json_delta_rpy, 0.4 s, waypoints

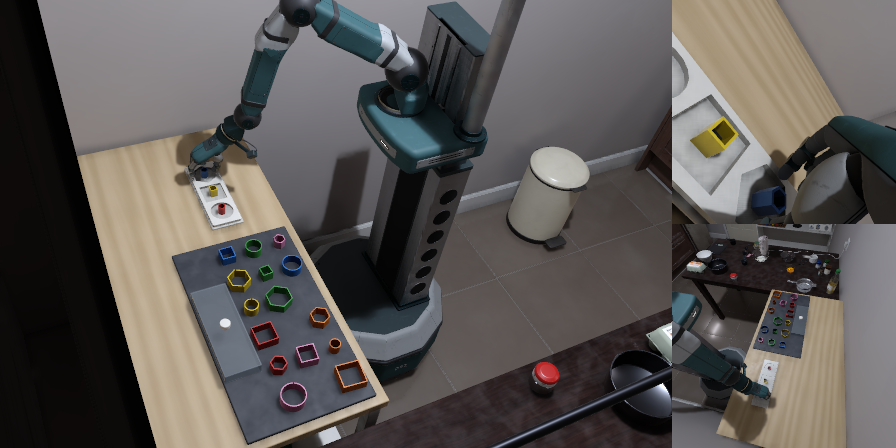R 558 -176 834, 0 -24 -97, 100 -3 0, 28, tips 15 17 125, 16 77 125, 7 43 71. Base. Camera 1026 1269 2287, -37 -57 -73, -89 43 12

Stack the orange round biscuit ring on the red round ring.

{"arm": {"position": {"x": -0.6, "y": 4.9, "z": 24.9}, "grip": 0.29, "thumb": {"thumb_x": 0.0, "thumb_y": 1.0, "thumb_z": 0.0}, "index": {"index_x": 0.0, "index_y": 0.4, "index_z": -0.1}, "middle": {"middle_x": -0.8, "middle_y": 0.1, "middle_z": 2.4}}, "base": {"forward": 0.1, "left": 0.0, "turn_left": 0.0}}
